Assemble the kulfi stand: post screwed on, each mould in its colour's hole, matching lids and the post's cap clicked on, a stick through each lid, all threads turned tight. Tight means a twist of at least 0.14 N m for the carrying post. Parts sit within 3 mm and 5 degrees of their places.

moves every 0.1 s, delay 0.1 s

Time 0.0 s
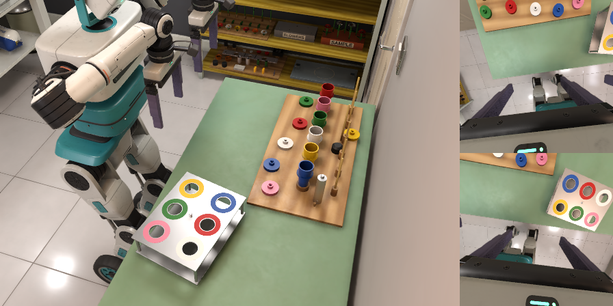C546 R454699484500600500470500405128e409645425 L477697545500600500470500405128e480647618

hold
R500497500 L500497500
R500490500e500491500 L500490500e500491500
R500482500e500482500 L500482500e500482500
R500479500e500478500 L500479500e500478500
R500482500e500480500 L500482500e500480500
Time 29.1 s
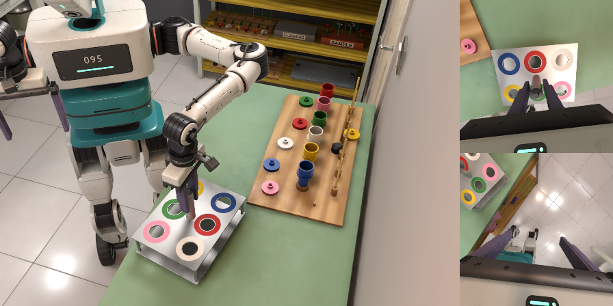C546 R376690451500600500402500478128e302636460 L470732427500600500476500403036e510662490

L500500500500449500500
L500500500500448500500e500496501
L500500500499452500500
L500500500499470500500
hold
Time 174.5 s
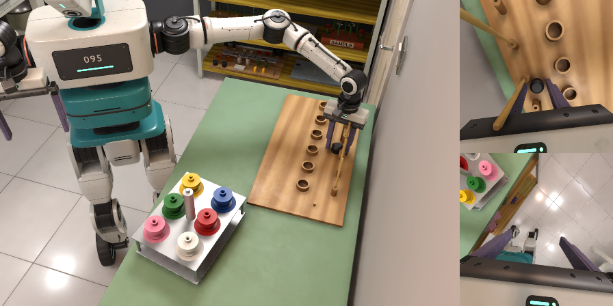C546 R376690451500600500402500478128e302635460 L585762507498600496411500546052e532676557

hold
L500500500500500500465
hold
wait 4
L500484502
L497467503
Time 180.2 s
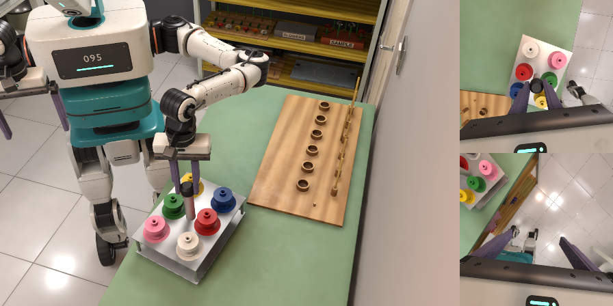C546 R375690452500600500402500478128e302635461 L469718427500600494400500503035e511669490

L500524500
L500525500
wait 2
L500513500
L500503501501500500513e500497500
L500501501501500500500e500497500
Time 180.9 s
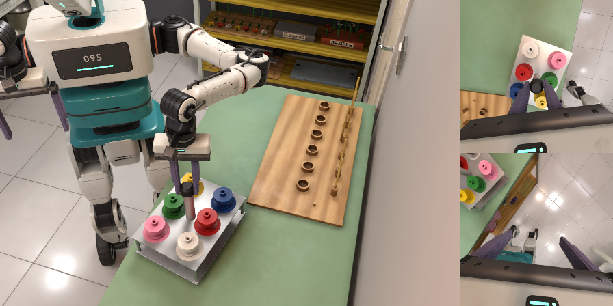C546 R376690451500600500402500478128e302635461 L469718427500600494400500503038e511669490

Le499498499
hold
L500499500
hold
hold
hold
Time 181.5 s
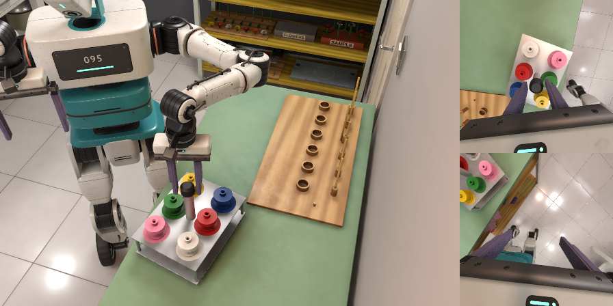C546 R376690451500600500402500478128e302635461 L469718427500600495400500503047e511669490

L500488500
L502477501500500500477
L513478509
L525487519499500500500
L535495526497500500500
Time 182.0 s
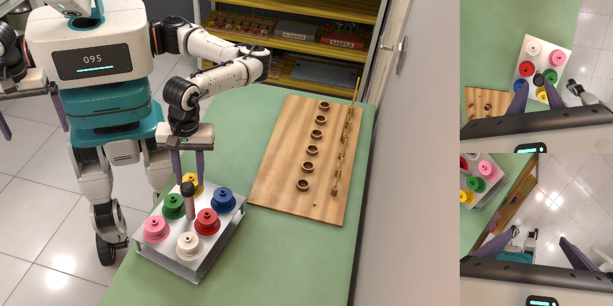C546 R376690451500600500402500478128e302635461 L477710432500600493400500503024e515666495

L541500530496500500500
L543502532497500500500e529506547
L543503532497499500500e525503550
L542503531497499500500
L543503531497500500500
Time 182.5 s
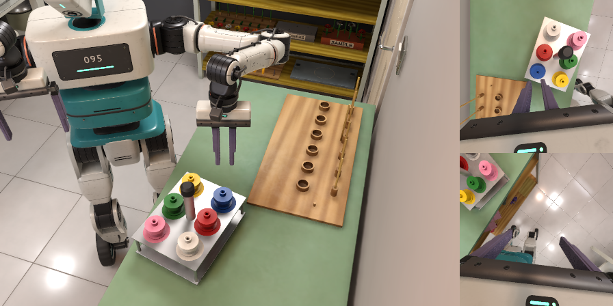C546 R376690451500600500402500478128e302635461 L500711450500599486400500502024e529669521

L543502531497500500500
L543502532497500500500
L543502532496500500500
L543503531496499500500
L543503531497499500500
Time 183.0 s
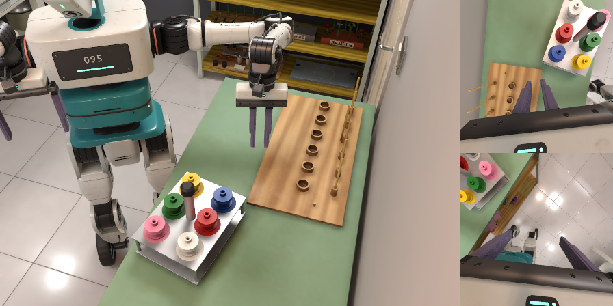C546 R376690451500600500402500478128e302635461 L524712467500598478400500502024e533673549

L542503531497500500500
L542502532497500500500
L543502532496499500500
L543502531496499499500
L543503531497500499500e491504526
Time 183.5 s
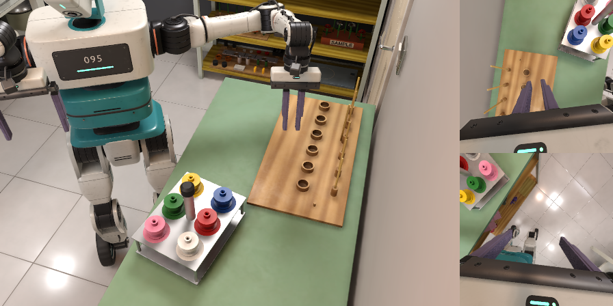C546 R376690451500600500402500478128e302635461 L544713483500596472400500501024e528674571

L543503531497500500500e492505521
L543502531496499500500e493503518
L543502531496499499500e493502514
L542502532497500499500e494503509
L543502531497500500500
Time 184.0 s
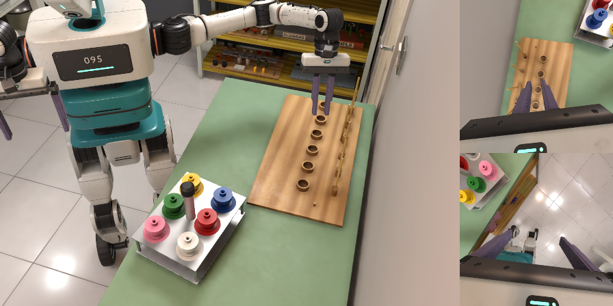C546 R376690451500600500402500478128e302635461 L568714501500594465400500501024e524676580

L543502531496499500500
L542504531497499499500
L540505529497500499500
L530508521498500499500
L518510513
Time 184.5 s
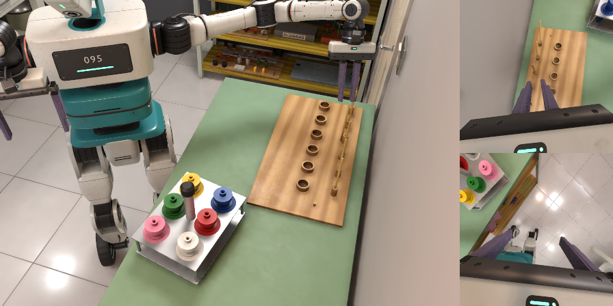C546 R376690451500600500402500478128e302635461 L589717517499591459400499501024e525676578

L508507506
hold
hold
hold
hold
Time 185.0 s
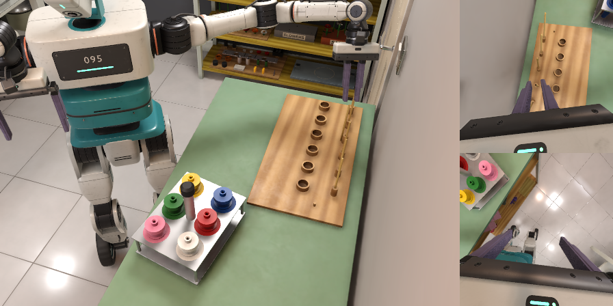C546 R376690451500600500402500478128e302635461 L591719518500591459400500501024e525676578

L501515499
L501529498
L500532498
L500525499
L500514500
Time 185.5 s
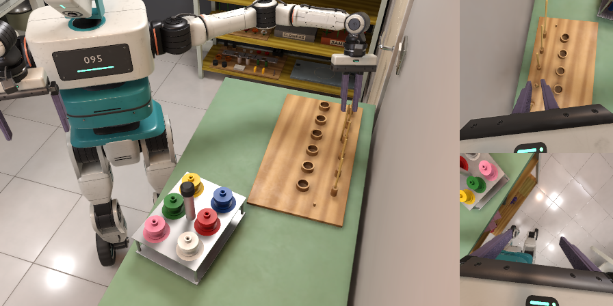C546 R376690451500600500402500478128e302635461 L591732518500591459400500501024e524677579

hold
hold
L500500500500500500476
hold
hold
hold
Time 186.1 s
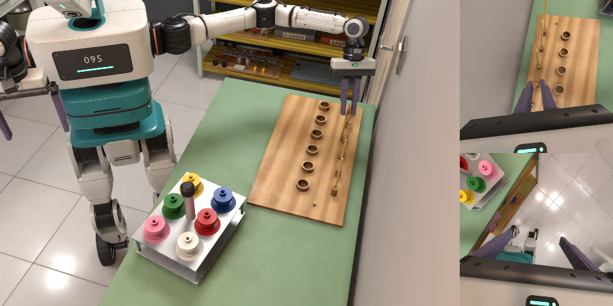C546 R376690451500600500402500478128e302635461 L591732518500591459400500501005e524677579

hold
hold
L500484500
L500467500
L498455499
L494451498e504497492
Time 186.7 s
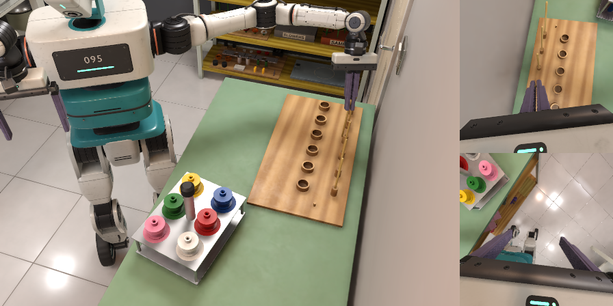C546 R376690451500600500402500478128e302635461 L591723518500591459400500501005e525675578

L486452496e503499493
L477455492
L467464489
L458475487
L453485485
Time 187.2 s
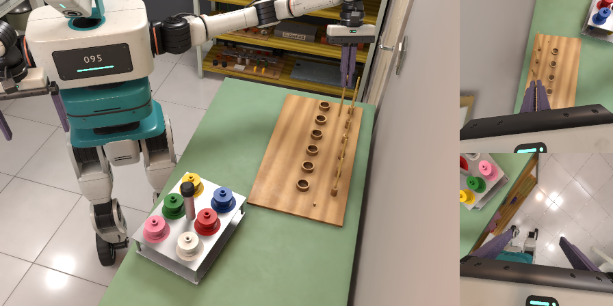C546 R376690451500600500402500478128e302635461 L576698513501592460400501500005e524675579

L450493483499500501500
L449498483
L449500483500500502500e494508509
L449501483
L448501482
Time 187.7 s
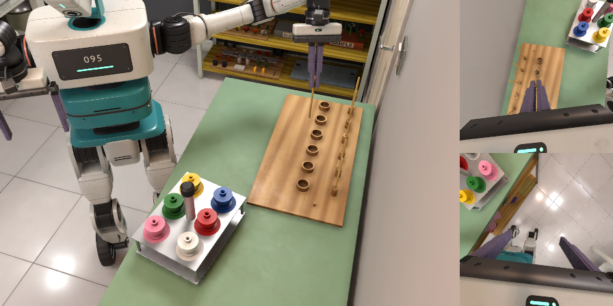C546 R376690451500600500402500478128e302635461 L552696505502591460400501499005e521678585

L448501483499500501500
L448501483
L448501482500500502500e505500493
L449501480e510498483
L451501477
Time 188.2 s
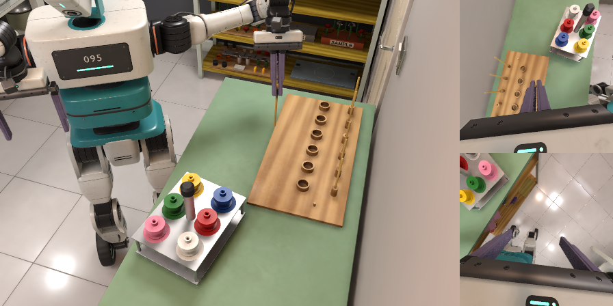C546 R376690451500600500402500478128e302635461 L522696494502591460400501498005e522677583

L452501474
L453501472500500501500
L456500469
L459501466
L461500463499500501500
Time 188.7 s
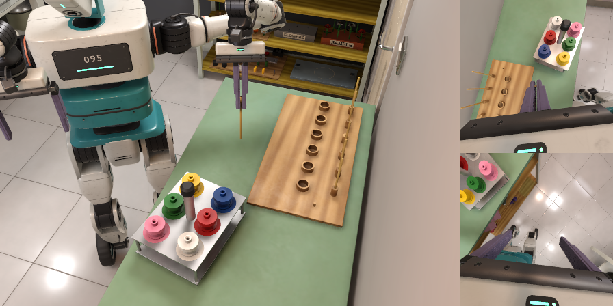C546 R376690451500600500402500478128e302635461 L500697480502592460400501498005e531672560

L463500461
L466500459
L467500458e494492439
L468500458499499500500e489490443
L468500458e484492445
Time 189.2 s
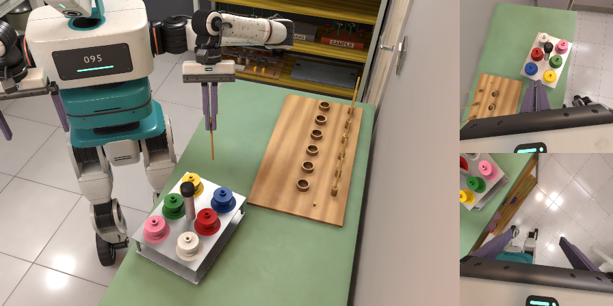C546 R376690451500600500402500478128e302635461 L480697458501592460400500497005e530668525

L468500458e480493448
L468500458e477493452
L468499458
L468500458499500500500
L468500457
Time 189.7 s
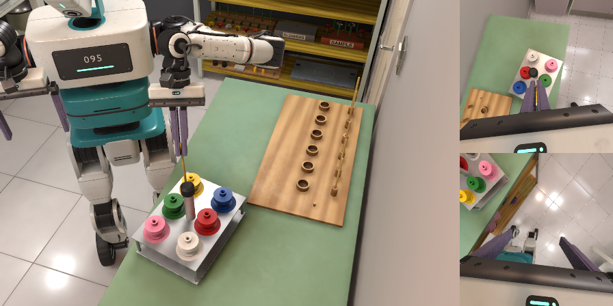C546 R376690451500600500402500478128e302635461 L463697434502592460400500496005e517664498

L469501457499499500500
L471502460
L478505471
L488508483
L496506492
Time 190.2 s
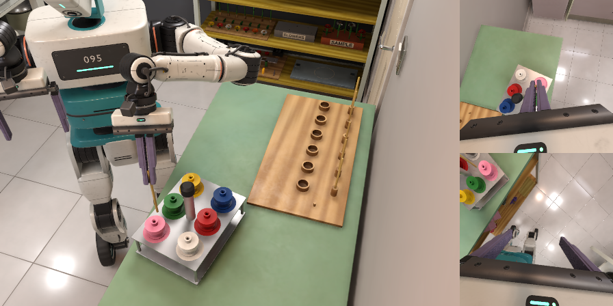C546 R376690451500600500402500478128e302635461 L448699415503592460400501495005e503664483

hold
hold
hold
hold
L499506500
L499511500
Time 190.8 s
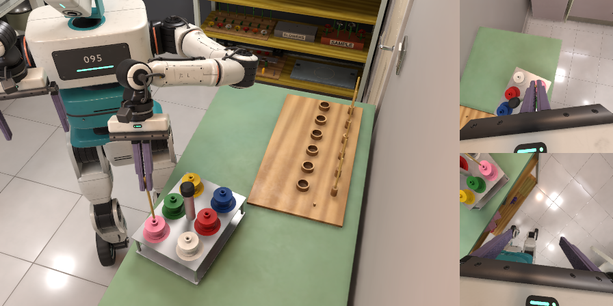C546 R376690451500600500402500478128e302635461 L448700414502591459400500495005e503665483

L499514500e502504501
L500517500e503504502
L500528500
L500540500
L501546500
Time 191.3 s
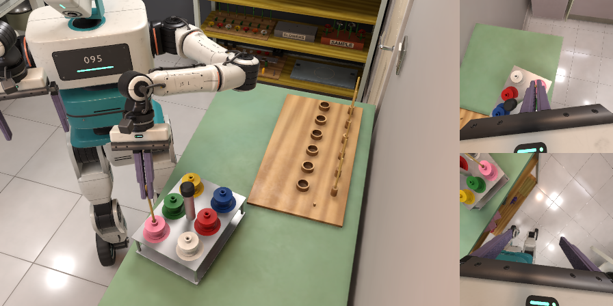C546 R376690451500600500402500478128e302635461 L447714414502591459400501495005e505671484

L500545500
L500534501
L500520501500500500515
L500508500
hold
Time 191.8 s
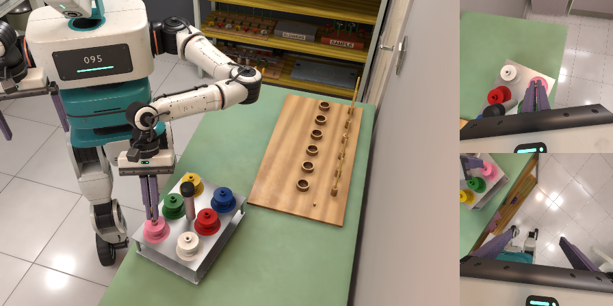C546 R376690451500600500402500478128e302635461 L447730414502591459400501495005e506679485

hold
L500500500
hold
hold
hold
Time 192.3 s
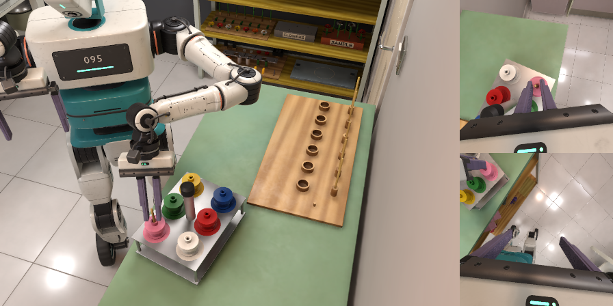C546 R376690451500600500402500478128e302635461 L447730414502591459400501495020e506679485

L500484500
L501468500
L506458502e502477502
L514458505500500500505
L529467510
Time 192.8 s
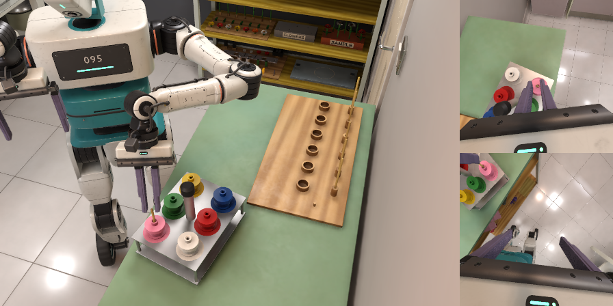C546 R376690451500600500402500478128e302635461 L450714415502591459400501496020e507670486

L542481515
L549491517
L551498518
L551502518
L550503517501499500500e524504540
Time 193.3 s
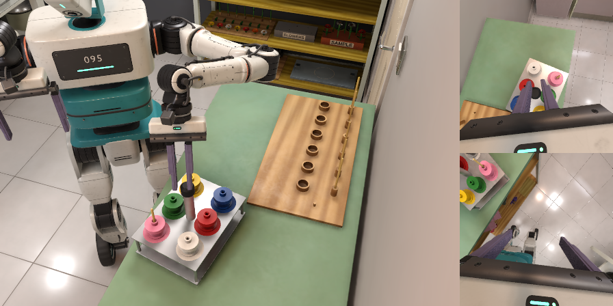C546 R376690451500600500402500478128e302635461 L476709424502591459400500496025e522672505

L550504517e521502541
L551504517
L551504517
L551504517
L550503517
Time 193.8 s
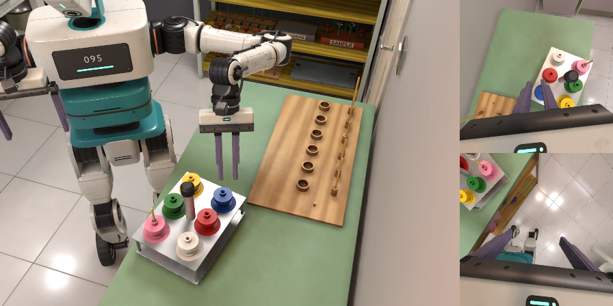C546 R376690451500600500402500478128e302635461 L501710433502591460400500495025e531673526

L551503517500499500500
L551503518
L551504518
L550504517
L550504517
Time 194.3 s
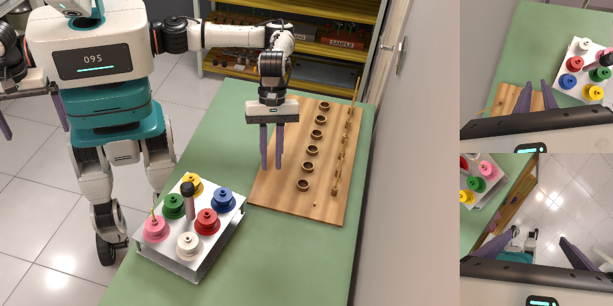C546 R376690451500600500402500478128e302635461 L529712443502591459400500494025e533674542

L550503517
L551503517500499499500
L551504517
L551504517
L550505518
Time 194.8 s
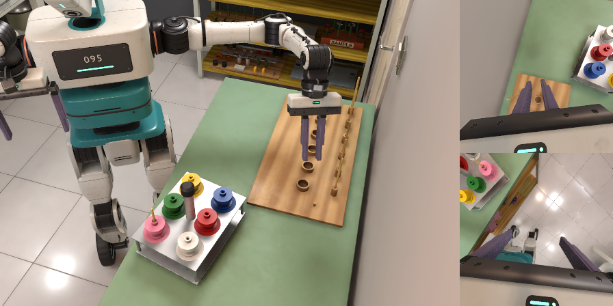C546 R376690451500600500402500478128e302635461 L559714454502591459400500494025e533674548

L547506517
L535508512
L521510506
L509507502
hold
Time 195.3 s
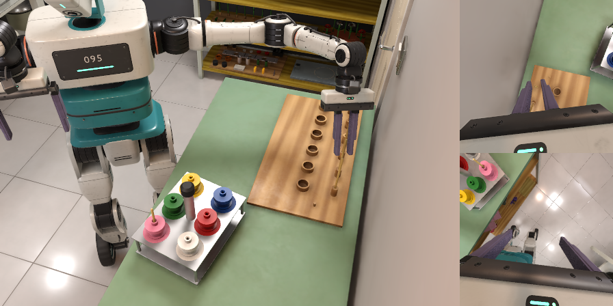C546 R376690451500600500402500478128e302635461 L575718459502591459400500494025e533675547

hold
L500500500
hold
hold
L500515500
L500530499
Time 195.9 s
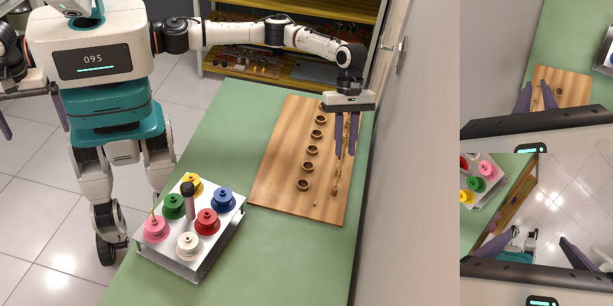C546 R376690451500600500402500478128e302635461 L575721459503591460400500494025e533675548

L500532499
L500526500
L499515500
hold
hold
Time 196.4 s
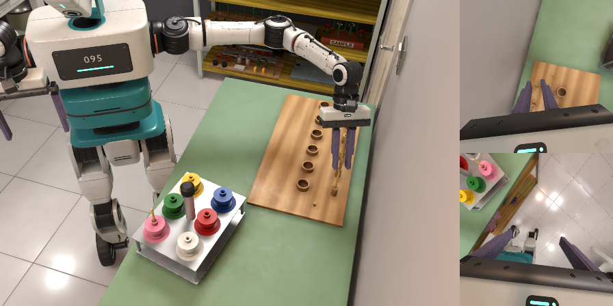C546 R376690451500600500402500478128e302635461 L575732459503591459400500494025e533676549

L500499500500500500475
hold
L500500500
hold
hold
hold
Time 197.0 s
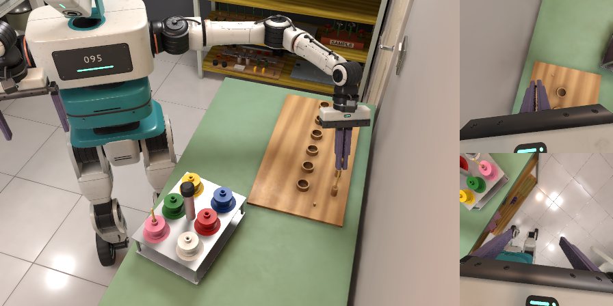C546 R376690451500600500402500478128e302635461 L575732459503591459400500494005e533676549

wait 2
L500485500
L500468500
L499455499
L497450498
L494450494
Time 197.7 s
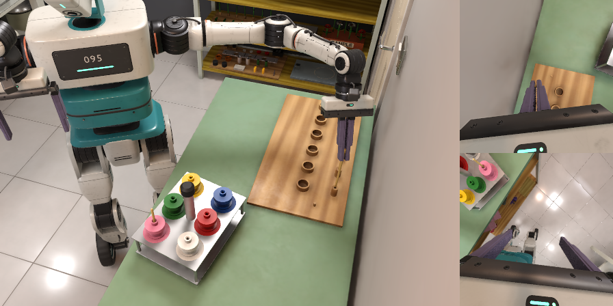C546 R376690451500600500402500478128e302635461 L575717459503591459400500494005e533675546

L489453488
L480462479500499500500
L471472472
L465486467
L461496466e497497482
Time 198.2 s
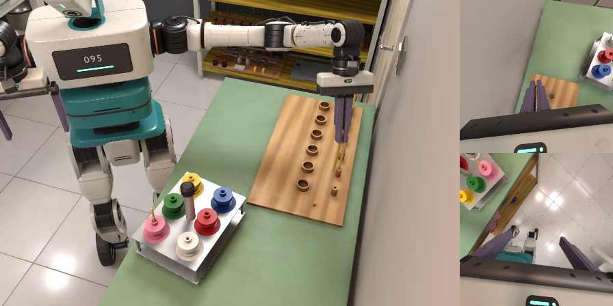C546 R376690451500600500402500478128e302635461 L562696447504591459400501493005e532672533

L458501468
L456500471
L454501474500499501500
L454501476
L453501478
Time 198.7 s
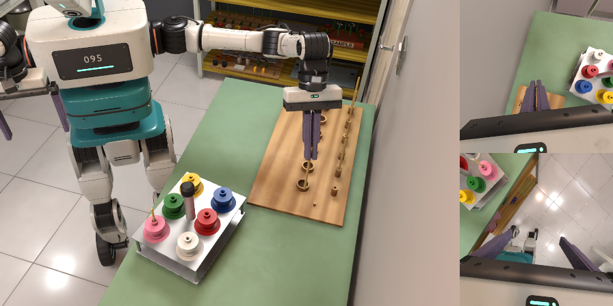C546 R376690451500600500402500478128e302635461 L538697431504591460400500491005e530672523

L452500479500500500500
L452500479e492498479
L452500479e490496476
L452500479e489497476
L452500480500499501500
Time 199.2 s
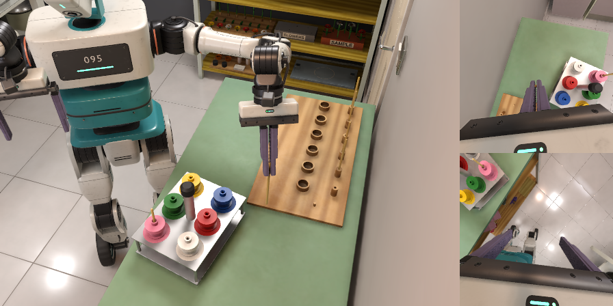C546 R376690451500600500402500478128e302635461 L515697420504591460400501491005e525671510

L452501480
L452501480
L452500479499500500500
L452500480
L452501480
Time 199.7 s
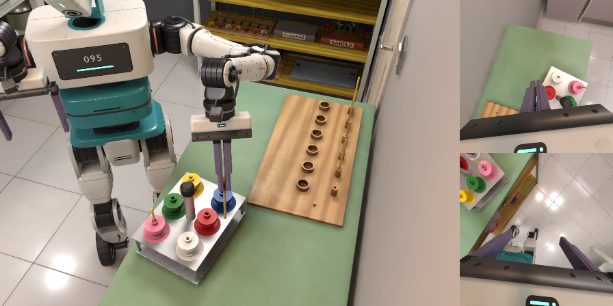C546 R376690451500600500402500478128e302635461 L488697409504591460401500490005e515670494

L455502481e475494475
L467506486
L481508492
L492507497
L498503499
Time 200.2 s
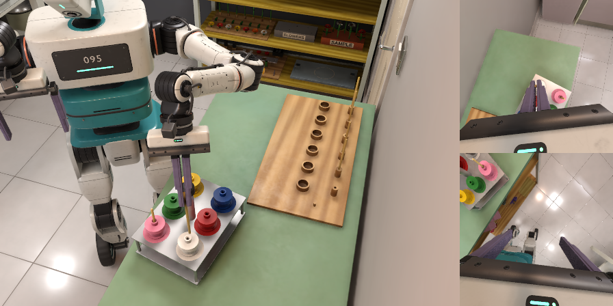C546 R376690451500600500402500478128e302635461 L471700401504591459401500490005e506669485

L500500500500499500500
hold
hold
hold
L500506500
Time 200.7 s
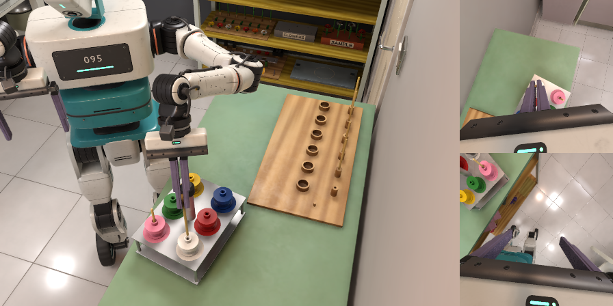C546 R376690451500600500402500478128e302635461 L470700401505591459401500489005e506669485

L500511500
L501514500
L500517500
L500529500
L500541500
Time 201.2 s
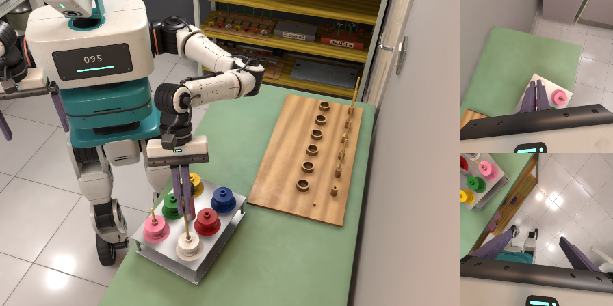C546 R376690451500600500402500478128e302635461 L471710401505591459401500489005e508674486

L500547500
L500544500e505518506
L500533500
L500520500500500500515
L500509500
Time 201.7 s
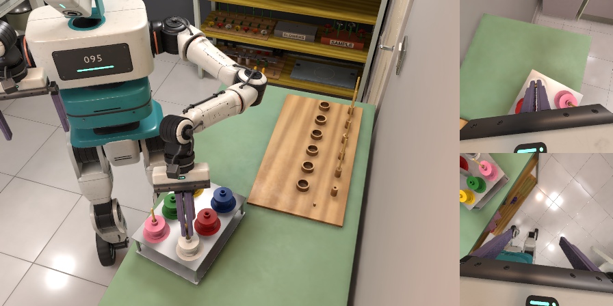C546 R376690451500600500402500478128e302635461 L471729401505591459401500489005e510683489

hold
hold
hold
hold
hold
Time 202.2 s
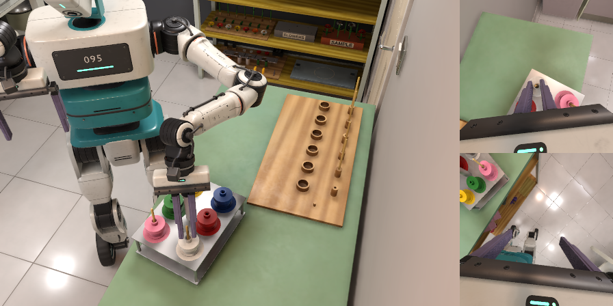C546 R376690451500600500402500478128e302635461 L471730401505591459401500489020e510684489

hold
hold
hold
L500484500
L501470501
L503467504
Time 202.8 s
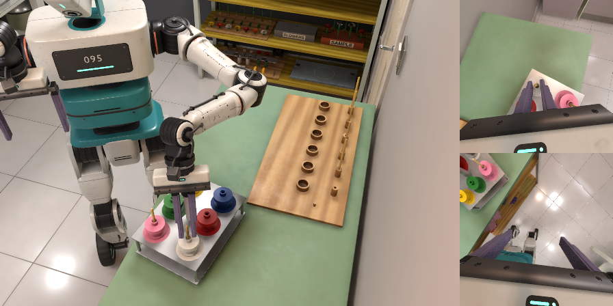C546 R376690451500600500402500478128e302635461 L471724401505591459401500489020e509681488

L507474509500500500505
L519483521
L530492533
L537498538
L538500538e529499543
